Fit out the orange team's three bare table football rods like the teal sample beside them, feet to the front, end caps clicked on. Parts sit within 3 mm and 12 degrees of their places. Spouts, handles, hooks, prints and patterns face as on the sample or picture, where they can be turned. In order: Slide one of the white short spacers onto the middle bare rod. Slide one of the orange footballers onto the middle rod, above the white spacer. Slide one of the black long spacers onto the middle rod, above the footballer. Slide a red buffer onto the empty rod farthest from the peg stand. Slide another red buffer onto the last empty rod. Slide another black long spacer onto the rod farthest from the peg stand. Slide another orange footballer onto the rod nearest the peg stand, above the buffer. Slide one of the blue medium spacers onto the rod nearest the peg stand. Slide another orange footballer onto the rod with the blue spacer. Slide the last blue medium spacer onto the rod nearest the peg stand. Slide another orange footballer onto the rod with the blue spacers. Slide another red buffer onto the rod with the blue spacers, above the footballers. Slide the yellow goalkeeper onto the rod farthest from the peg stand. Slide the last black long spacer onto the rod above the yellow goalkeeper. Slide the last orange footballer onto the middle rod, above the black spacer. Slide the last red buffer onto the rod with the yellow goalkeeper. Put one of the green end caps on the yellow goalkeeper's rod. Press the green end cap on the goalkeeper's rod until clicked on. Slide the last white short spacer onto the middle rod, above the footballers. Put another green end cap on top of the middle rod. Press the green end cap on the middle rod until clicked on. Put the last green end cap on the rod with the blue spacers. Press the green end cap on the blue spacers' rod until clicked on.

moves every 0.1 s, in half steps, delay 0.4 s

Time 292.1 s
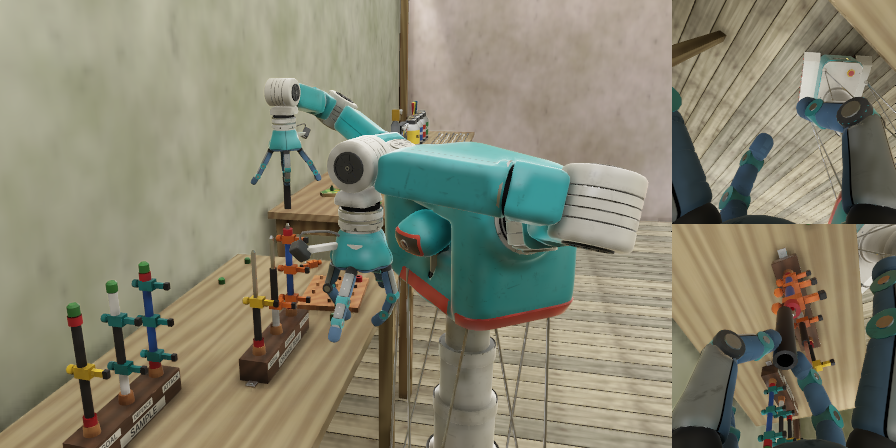C516 R466579626500600499513499401012t500488623i580500620m500513623r419500620e494546690 L508593453500600500408500538030t500522623i596500609m500478623r404500608e575549425

R476512398499522502500e445494415
R475512400497522501500e454494413
R475510400498522499500e458498409
R476510403500522500500e466498408
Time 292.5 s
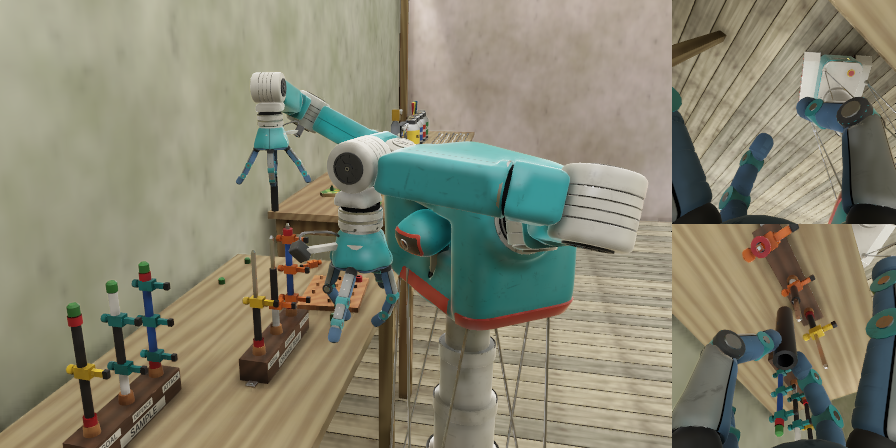C516 R460578604500600500495500400012t500488623i580500620m500513623r419500620e477545672 L508593453500600500408500538030t500522623i596500609m500478623r404500608e575549425

R481510417499518502500
R488506437499514502500
R494502466
R498498487
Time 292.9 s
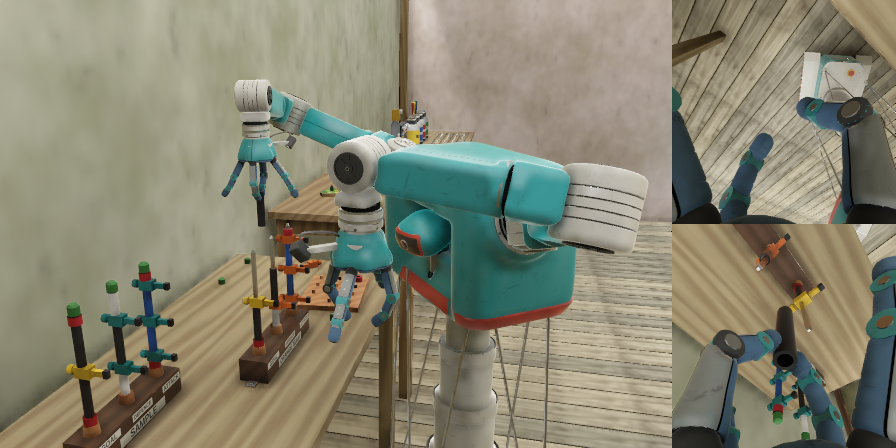C516 R454581583501600500479500402012t500488623i580500620m500513623r419500620e468544652 L508593453500600500408500538030t500522623i596500609m500478623r404500608e575549425

R499498497499502502500
hold
hold
hold
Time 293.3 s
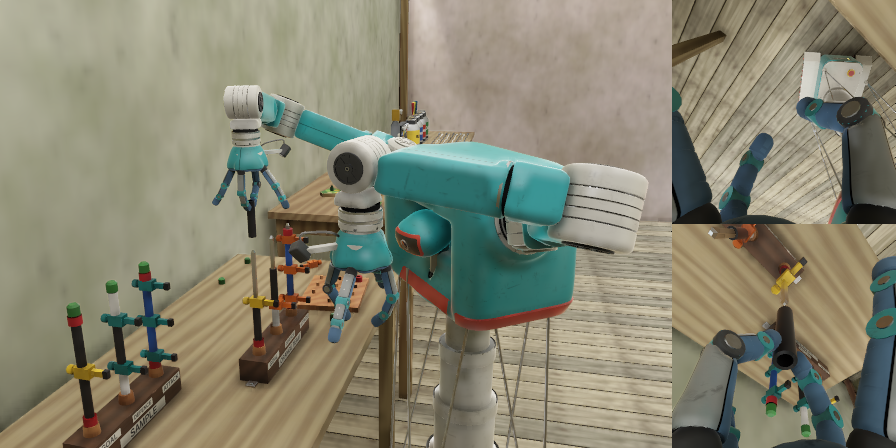C516 R452583574500600500473500404012t500488623i580500620m500513623r419500620e465544643 L508593453500600500408500538030t500522623i596500609m500478623r404500608e575549425

hold
R503496502
hold
hold
hold
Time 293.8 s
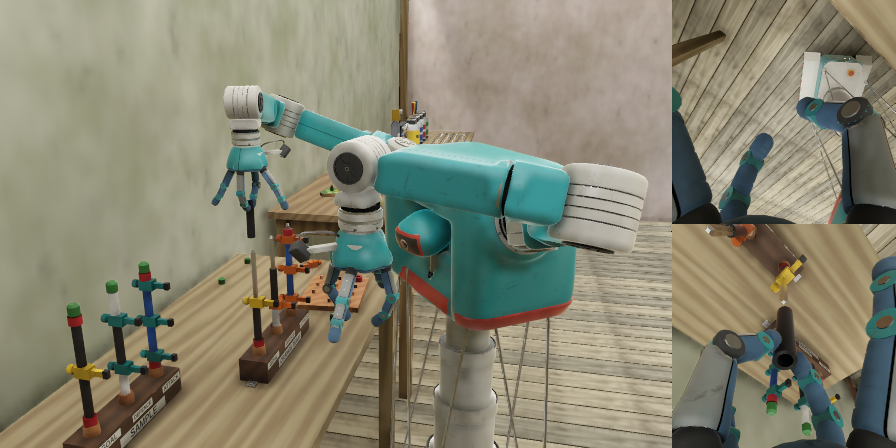C516 R452583574500600499472499404012t500488623i580500620m500513623r419500620e465544643 L508593453500600500408500538030t500522623i596500609m500478623r404500608e575549425

R501520503501500498500t500508496i499500501m500489495
R501542503t500507496m500491495
R501548503501500498500t500506497i500500499m500491496
R502540501i503500498m500492496r495500497
R502544501t500505497i503500498
R502550501i500500499r495500496
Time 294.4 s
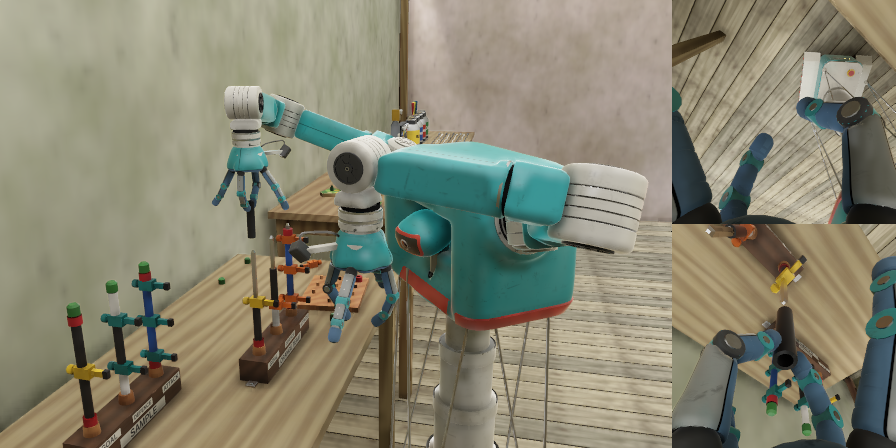C516 R452586574501600500472500404012t500488623i580500620m500513623r419500620e465546644 L508593453500600501408500538030t500522623i596500609m500478623r404500608e575549425

R502556501i500500499m500493497r496500497
R502556501t500505498i499500500e495522504
R502556501i501500500
R502554501i501500500r496500497
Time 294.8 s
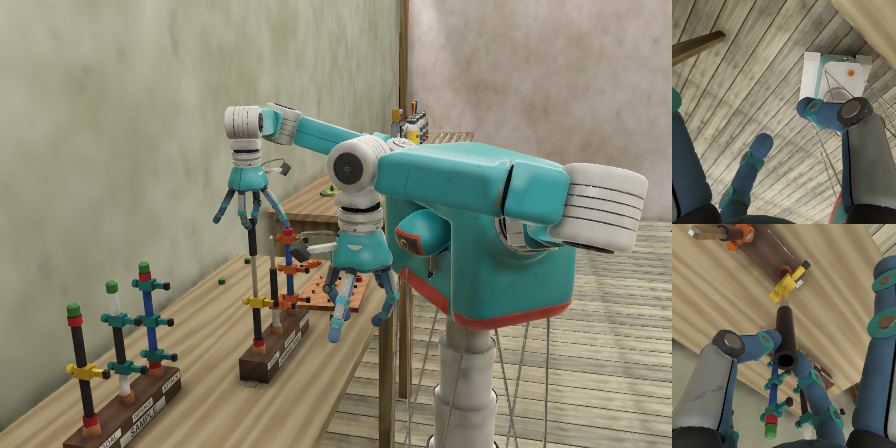C516 R452596574501600500472501404013t500487623i582500619m500514623r416500618e463551645 L508593453500600501408500538030t500522623i596500609m500478623r404500608e575549425

R502556501
R502550501
R503532499
hold
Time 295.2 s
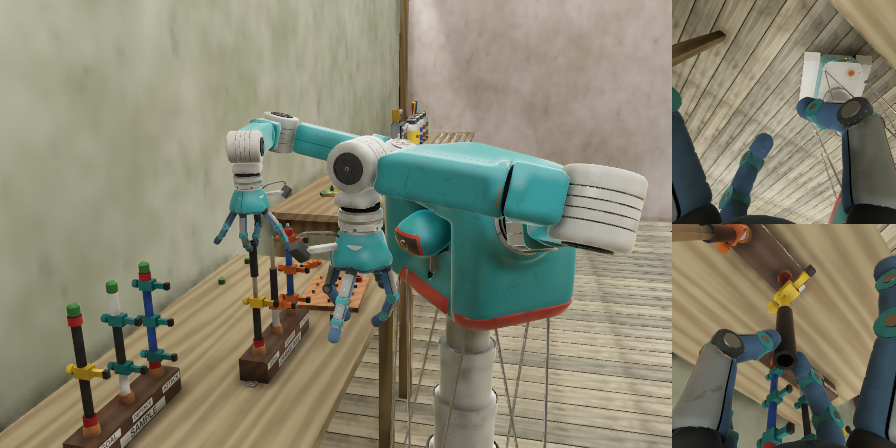C516 R452609574501600500472501404013t500487623i581500619m500514623r416500618e462557645 L508593453500600501408500538030t500522623i596500609m500478623r404500608e575549425

hold
R502496501
Rt500504498i501500500m500495498
R502498501t500501499i501500500m500498499r499500499
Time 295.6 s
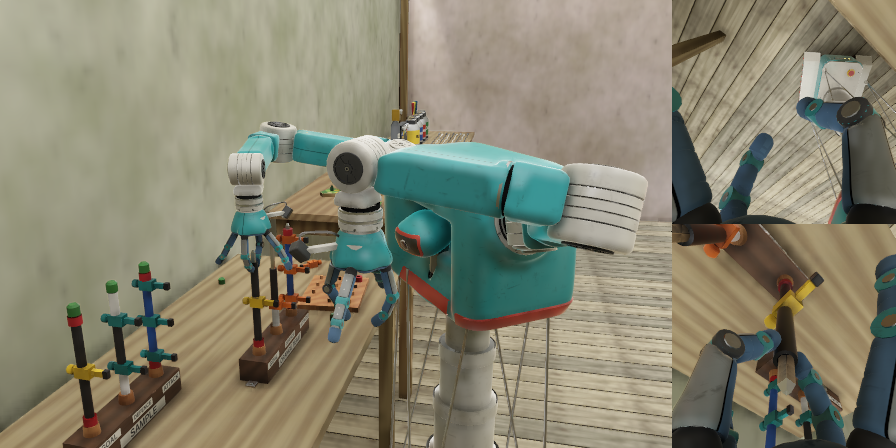C516 R452618574501600500471501404013t500487623i582500619m500514623r416500618e461561645 L508593453500600500408500538030t500522623i596500609m500478623r404500608e575549425

R502500501t500499500i499500500m500501500r499500500
R502498501t500498500i499500500m500502500
R502488501t500497500m500503500
R501464503t500496500m500504500
R499438509500502500500t500491500i507500496m500508500r494500496
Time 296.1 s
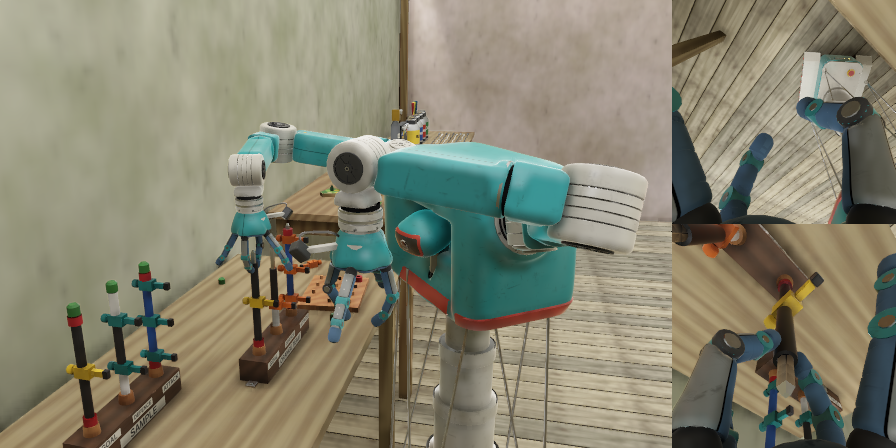C516 R452618574501600500472501404014t500487623i583500619m500514623r417500619e461561645 L508593453500600500408500538030t500522623i596500609m500478623r404500608e575549425

R491420532499510502500i510500493r491500494
R481416556499520502500i511500492
R473428577500528500500i508500494e528462563
R468444590500532500500i505500496r497500497
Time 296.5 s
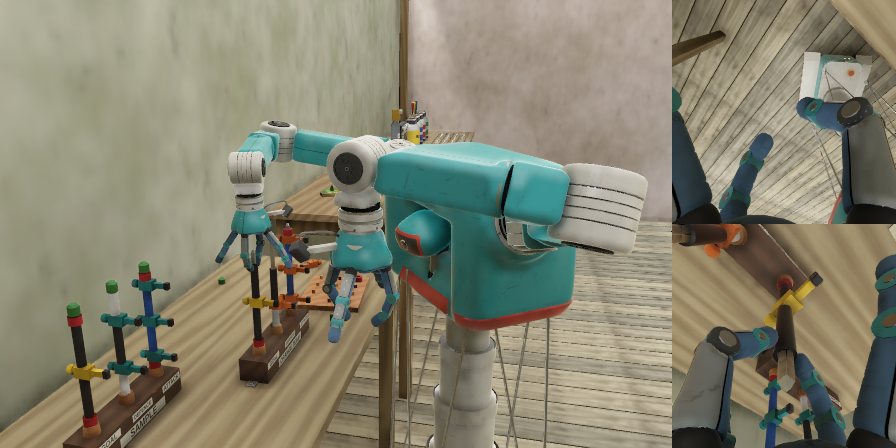C516 R452613574501600500471501404022t500483623i582500619m500518623r416500618e462558646 L508593453500600500408500538030t500522623i596500609m500478623r404500608e575549425

R466466598500536500500i503500498r497500497
R467488601500538500500r496500497
R468514599500538500500r497500497
R468534595500538500500i501500499
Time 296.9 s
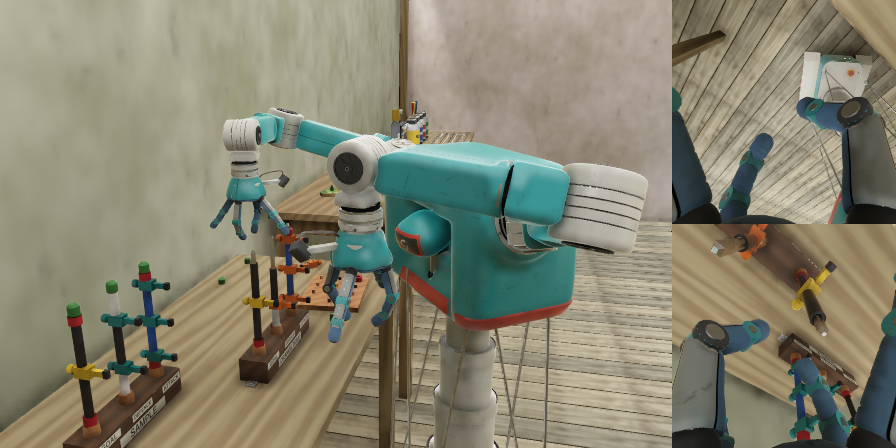C516 R447598587500600499457500410034t500476623i594500610m500524623r409500613e468550659 L508593453500600500408500538030t500522623i596500609m500478623r404500608e575549425

R469552589502536501500r497500497
R471564585502534501500
R471568581500534500500e528516539
R471570581500536500500
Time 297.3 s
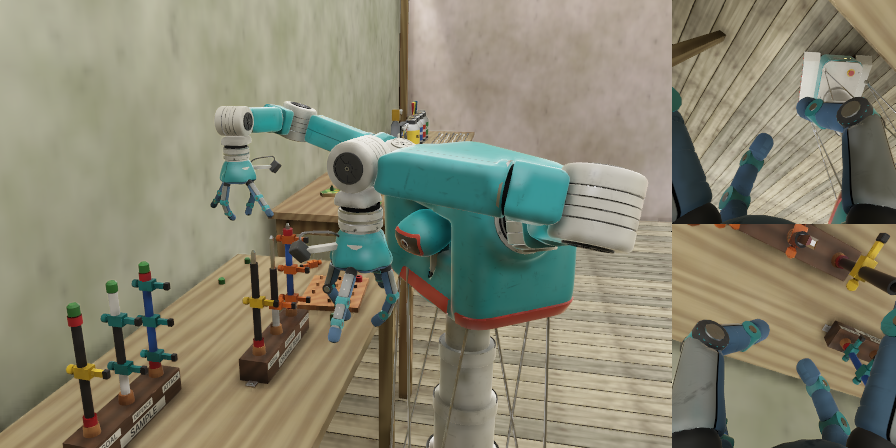C516 R440597609500600499433499426034t500476623i596500609m500524623r409500613e475552674 L508593453500600501408500539030t500522623i596500609m500478623r404500608e575549425

R472568579500534500500
R474570580500534500500
R473570582502534501500
R473570582502534501500
